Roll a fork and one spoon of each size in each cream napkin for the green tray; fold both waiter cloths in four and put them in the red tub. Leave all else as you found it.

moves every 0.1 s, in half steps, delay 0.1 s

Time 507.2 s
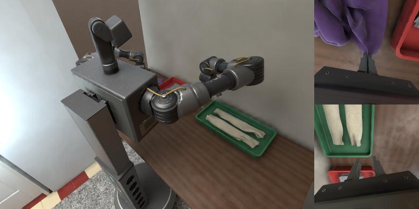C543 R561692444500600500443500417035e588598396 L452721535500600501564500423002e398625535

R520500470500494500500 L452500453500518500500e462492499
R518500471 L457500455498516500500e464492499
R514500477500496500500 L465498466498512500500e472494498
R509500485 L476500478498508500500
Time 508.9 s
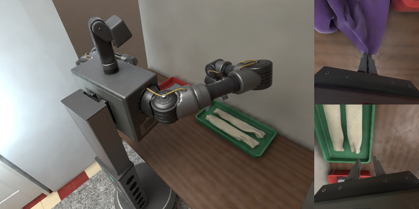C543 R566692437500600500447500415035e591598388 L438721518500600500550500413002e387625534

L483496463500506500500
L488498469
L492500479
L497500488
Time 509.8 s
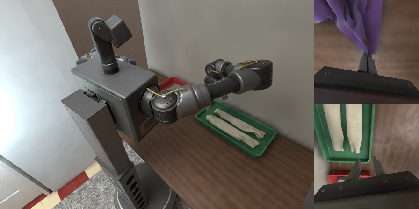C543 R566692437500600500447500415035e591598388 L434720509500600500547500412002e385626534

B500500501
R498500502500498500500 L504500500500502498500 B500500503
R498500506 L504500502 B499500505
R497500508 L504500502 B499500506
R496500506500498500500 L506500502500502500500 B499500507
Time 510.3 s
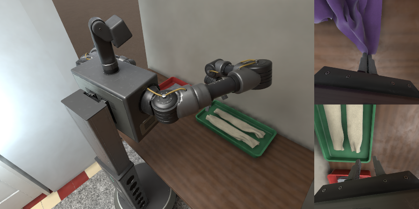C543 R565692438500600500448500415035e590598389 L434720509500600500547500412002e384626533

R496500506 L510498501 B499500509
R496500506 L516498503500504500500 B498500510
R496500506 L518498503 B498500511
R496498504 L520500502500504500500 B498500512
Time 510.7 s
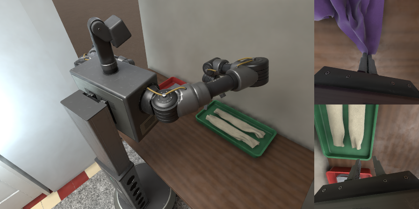C543 R563692442500600500451500413035e590598394 L433720509500600500548500412002e382626532

R498498504500498500500 L520500504500504500500 B499500513
R498500506 L524500504500506500500 B498500514
R498500506 L527500506500506500500 B498500516
R496500506 L528500504500506500500 B497500517
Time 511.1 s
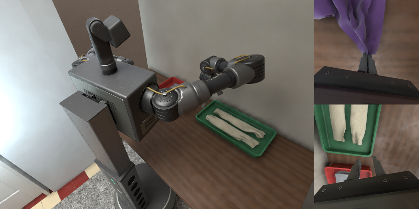C543 R560692447500600500455500411035e588598399 L432720509500600500549500413002e381626530

R496498504500498500500 L529500506500506500500 B498500518
R496500504 L533500506500508500500 B497500519
L536500505500508500500 B497500520
R498502504 L539500507500508500500 B497500520
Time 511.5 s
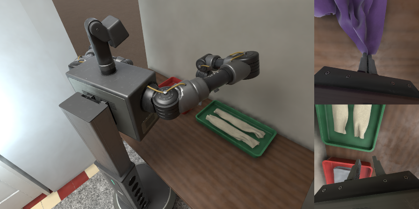C543 R556692453500600500460500408035e586598407 L431720509500600500550500413002e378627527

R498500502 L541498507500508500500 B497500521
R496500504500498500500 L543498509500510500500 B497500522
R496498504 L543498507500510500500 B497500524
R496498504 L545500507500510500500 B497500524
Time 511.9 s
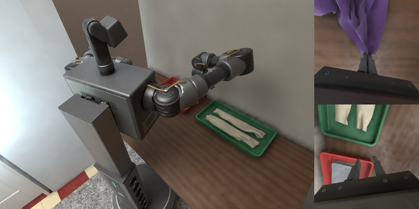C543 R550692460500600500466500406035e584598416 L430720509500600500550500414002e377627523

R498500504 L547500509502510500500 B496500524
R498500502 L549500508502510500500e550496504 B496500525
R498500500 L549498508500510500500e548494504 B496500526
R498500500 L551500508500510500500e548496504 B497500526
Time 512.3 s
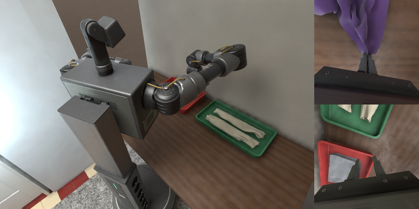C543 R544692467500600500473500404035e580598425 L429720509500600500550500414002e375627518

R498500502 L553500508500512498500e550502502 B496500526
L553500508500512498500e550500502 B496500526
R500498502500498500500 L553498508500512500500 B496500526
L553500508500512500500 B497500527
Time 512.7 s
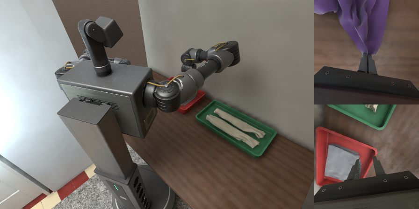C543 R536692474500600500480500402035e576598435 L429720509500600500551500414002e374626513

L555500510500512500500 B496500527
L555500510500512500500 B496500527
R498500500 L555498510502512500500 B496500526
L553498508502512500500 B497500526
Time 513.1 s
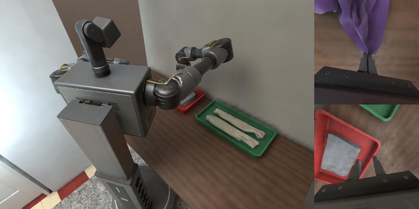C543 R529692480500600500489500401035e571598444 L429720509500600499551499414002e374626508

R500500498 L553500508500512500500 B496500526
L553500508500510500500 B496500526
L553500508500512500500 B496500525
R502500498 L553498508500512498500 B497500524
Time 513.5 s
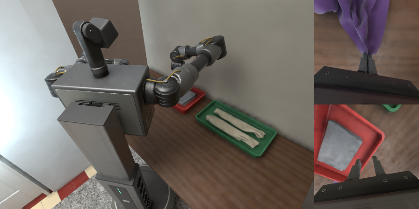C543 R520692485500600500496500400035e565598453 L429720509500600500551500414002e374626502

L553500508500512498500 B497500525
R502500498500502500500 L551500508500510500500 B497500524
L549500508500510500500 B496500523
R502498498 L549500506500510500500 B496500522
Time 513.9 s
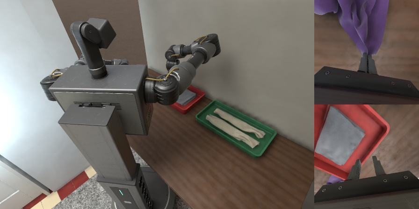C543 R514692489500600500503500400035e560598460 L429720509500600500550500414002e375626496

R504498498 L549498506502510500500 B497500521
R504500498 L547498507502510500500 B498500520
R504500498 L545500507500510500500 B497500520
R504502498 L541502507500510500500 B497500519
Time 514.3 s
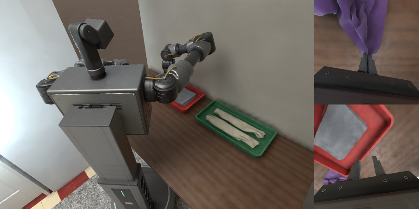C543 R506692492500600500509500400035e555598466 L430720509500600500550500413002e378626491

R504500498500502500500 L540500505500510500500 B497500518
R504498496 L538498505500508500500 B498500517
L538498505500508500500 B498500516
R504500498 L536500505502508500500 B498500514
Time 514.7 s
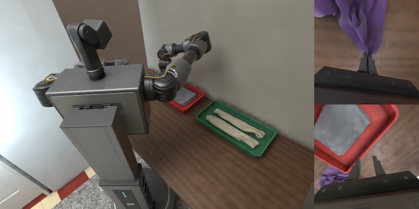C543 R501692494500600500513500401035e551598470 L431720509500600500549500413002e381626486

R506500498500502500500 L535500505502508500500 B498500513
R506500496 L532500504500506500500 B498500512
R506498496 L528500502500506500500 B498500511
R506500496 L526500502500506500500 B499500509
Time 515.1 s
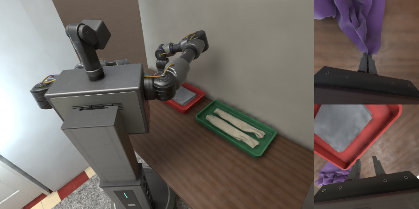C543 R497692495500600500516500401035e548598474 L432720509500600500549500413002e384626482

R506500498500502500500 L522500502500506500500 B499500508
R506500498 L520500502 B499500507
R506500498 L516500503500504500500 B499500506
R506500496 L514498501 B500500504
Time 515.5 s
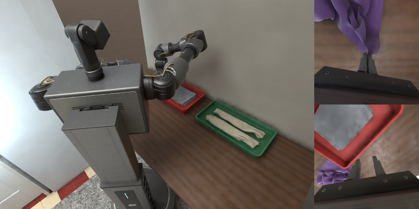C543 R495692496500600500517500402035e547598475 L433720509500600500548500412002e387626480

R506500496500502500500 L512498501 B500500503
R506500496 L510500499500502500500
R506500498 L510500499
R506500498 L508500499500502500500
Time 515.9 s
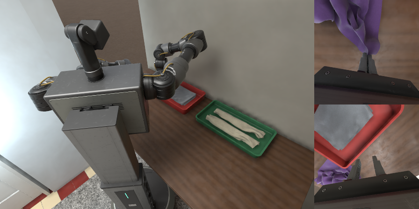C543 R495692496500600500518500402035e547598476 L434720509500600500547500412002e389626478

hold
hold
R500498498500502500500 L500500500
hold
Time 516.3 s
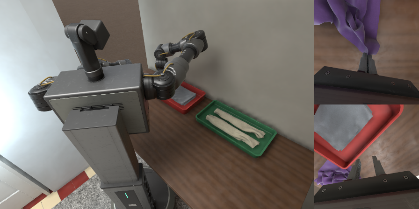C543 R496692495500600500517500402035e548598475 L435720509500600500547500412002e390626478

hold
R500500500
hold
hold
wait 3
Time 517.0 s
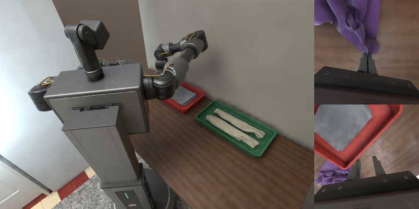C543 R496692495500600500517500401035e548598475 L435720509500600500547500412002e390626478

R494498500 L495500492
R488498501 L489500485
R476496500500498500500 L476500472498500500500
R468496500 L467498462
R460496501500496500500 L462498453
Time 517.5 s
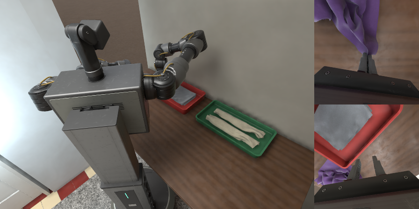C543 R495692495500600500516500401035e546598476 L434720508500600500547500412002e386626479

R458496503500496500497 L460500449496500498500
R456496501 L460500447
R458494501500498500500 L460500449
R458494501500498500500 L460500449496500500500e448496502
